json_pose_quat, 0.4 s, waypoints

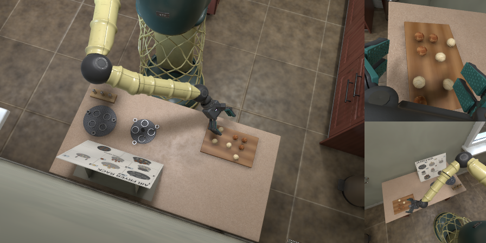R 575 393 103, 35 70 -62, 89 -45 -1, 112. Camera 1051 211 1442, -32 -3 -95, -18 98 3
{"arm": {"position": [0.575, 0.393, 0.103], "rotation": [0.230, -0.768, -0.470, -0.369], "gripper": 0.112}}

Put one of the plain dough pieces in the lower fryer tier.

{"arm": {"position": [0.575, 0.393, 0.084], "rotation": [0.228, -0.768, -0.473, -0.368], "gripper": 0.071}}
